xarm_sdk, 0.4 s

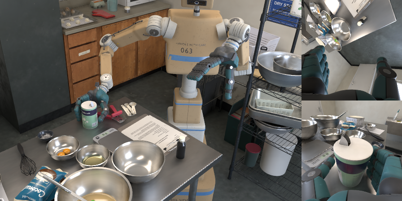R 466 -597 63, 91 -26 -32, -26 -97 5, 107, tips 0 -68 180, 43 65 184, 14 65 184, -14 65 184, -43 65 184. L 704 2 412, 48 -42 -77, -4 86 -50, 156, tips 0 97 180, 43 -93 183, 14 -93 183, -14 -93 183, -43 -93 183. Camera 1987 -273 1113, -85 1 -53, -1 100 3
right.set_servo_cartesian([466.4, -596.6, 63.5, 171.0, -71.1, -6.3])
right.set_gripper_position(580)
right.move_thumb(0.0, -67.9, 180.2)
right.move_index(42.7, 64.7, 183.8)
right.move_middle(14.2, 64.7, 183.8)
right.move_ring(-14.2, 64.7, 183.8)
right.move_little(-42.7, 64.7, 183.8)
left.set_servo_cartesian([703.5, 2.1, 412.3, -146.9, 23.2, -162.7])
left.set_gripper_position(850)
left.move_thumb(0.0, 96.6, 180.2)
left.move_index(42.7, -93.3, 183.4)
left.move_middle(14.2, -93.3, 183.4)
left.move_ring(-14.2, -93.3, 183.4)
left.move_little(-42.7, -93.3, 183.4)

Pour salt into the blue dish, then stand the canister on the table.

right.set_servo_cartesian([466.4, -596.7, 65.2, 170.9, -71.1, -6.3])
right.set_gripper_position(612)
right.move_thumb(0.0, -71.5, 180.1)
right.move_index(42.7, 67.7, 183.7)
right.move_middle(14.2, 67.7, 183.7)
right.move_ring(-14.2, 67.7, 183.7)
right.move_little(-42.7, 67.7, 183.7)
left.set_servo_cartesian([703.6, 2.0, 412.2, -146.8, 23.2, -162.7])
left.move_thumb(0.0, 97.1, 179.6)
left.move_index(42.7, -93.6, 183.2)
left.move_middle(14.2, -93.6, 183.2)
left.move_ring(-14.2, -93.6, 183.2)
left.move_little(-42.7, -93.6, 183.2)
